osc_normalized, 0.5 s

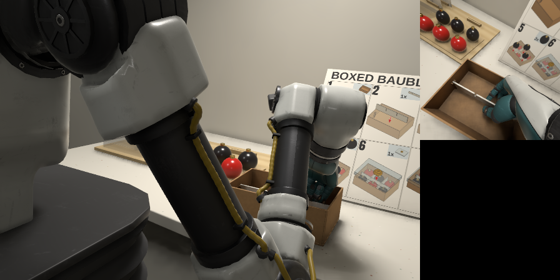R 436 -232 21, -26 29 -92, 97 6 -25, 4, tips 15 33 125, 17 59 125, 6 44 67, -10 41 59, -21 40 54. Base. Camera -223 -422 315, 85 47 -25, 49 -87 5

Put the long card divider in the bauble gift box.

[-0.002, -0.001, 0.139, 0.000, 0.000, 0.000, 0.88, 0.000, 0.000, 0.000, 0.000, 0.009, 0.001, 0.000, 0.004, 0.021, 0.000, 0.000, 0.013, -0.001, 0.000, 0.009, 0.000, 0.000, 0.000]
